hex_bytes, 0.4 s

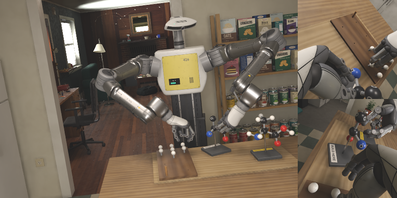R 113 549 1653, 4 98 20, 98 0 -20, 37, tips 14 24 134, 25 77 136, 6 77 135, -11 43 71. L 294 489 1623, -46 51 73, 46 -56 68, 13, tips 16 -36 135, 25 -65 135, 7 -65 136, -11 -43 71. Base. Camera 648, -2 19 98, 99 12 0

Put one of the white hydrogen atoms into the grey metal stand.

7F47E48B28007667BFA4C8008008008008008008008008008008008007FB7FF801800800800E06800800800800800800800800800800800800800800800
